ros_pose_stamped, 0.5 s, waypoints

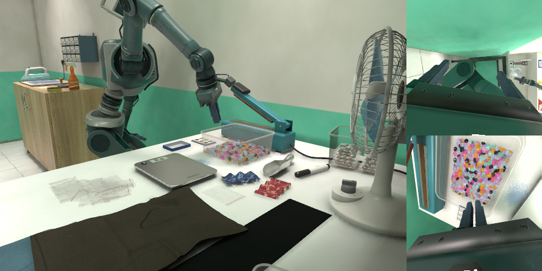R 330 -558 880, 28 16 -95, -48 -83 -29, 7. L 78 343 513, 80 -57 -18, -8 -41 91, 110. Base. Camera 86 -1528 1103, 19 94 -27, 98 -20 -1
right_pose: {position: {x: 0.3300, y: -0.5578, z: 0.8799}, orientation: {x: -0.950, y: 0.266, z: -0.115, w: 0.118}}
right_gripper: {position: 0.0067}
left_pose: {position: {x: 0.0784, y: 0.3434, z: 0.5126}, orientation: {x: 0.738, y: 0.213, z: 0.397, w: 0.502}}
left_gripper: {position: 0.1100}
base: {forward: 0.0000, left: 0.0000, turn_left: 0.000}

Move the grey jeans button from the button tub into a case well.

right_pose: {position: {x: 0.3742, y: -0.5946, z: 0.8643}, orientation: {x: -0.868, y: 0.497, z: -0.003, w: 0.003}}
right_gripper: {position: 0.0084}
left_pose: {position: {x: 0.0784, y: 0.3435, z: 0.5126}, orientation: {x: 0.738, y: 0.214, z: 0.397, w: 0.501}}
